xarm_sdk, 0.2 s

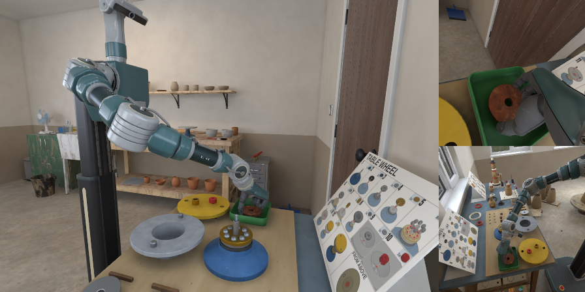R 590 22 30, -14 14 -98, 73 69 -1, 49, tips 15 4 125, 15 91 126, 7 45 63, -10 43 56, -22 42 51. Base. Camera 701 -738 400, -29 94 -17, 95 30 1
arm.set_servo_cartesian([590.1, 22.5, 30.0, -179.7, -11.3, 133.3])
arm.set_gripper_position(434)
arm.move_thumb(15.2, 4.2, 124.5)
arm.move_index(15.5, 91.1, 126.0)
arm.move_middle(6.5, 45.2, 62.6)
arm.move_ring(-10.4, 43.4, 55.5)
arm.move_little(-22.0, 41.9, 50.7)
base.move(0.0, 0.0, 0.0)

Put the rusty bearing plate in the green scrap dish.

arm.set_servo_cartesian([589.2, 22.0, 27.9, -179.1, -11.3, 133.1])
arm.set_gripper_position(306)
arm.move_thumb(15.2, 10.2, 124.5)
arm.move_index(15.0, 86.1, 126.0)
arm.move_middle(6.6, 44.4, 63.1)
arm.move_ring(-10.6, 43.7, 55.3)
arm.move_little(-21.6, 41.9, 50.6)
